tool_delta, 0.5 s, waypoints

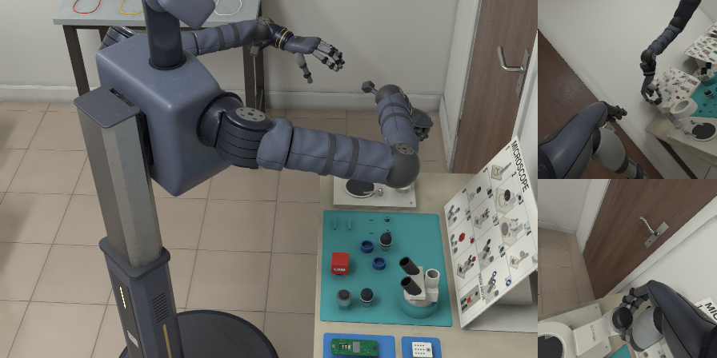R 345 1287 1592, 0 100 0, 81 -1 59, 24, tips 8 25 123, 26 64 125, 4 63 125, -11 43 56, -22 41 51. L 124 1224 1834, 57 76 -31, -64 65 42, 96, tips 15 12 123, 21 -106 124, 4 -106 125, -13 -107 122, -28 -104 102. Base. Camera 2255, -2 66 75, 100 3 0

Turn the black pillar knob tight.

R502499499500500521485t521542480i494475489m501481491r500500500l500500500 L500501499 B500500500
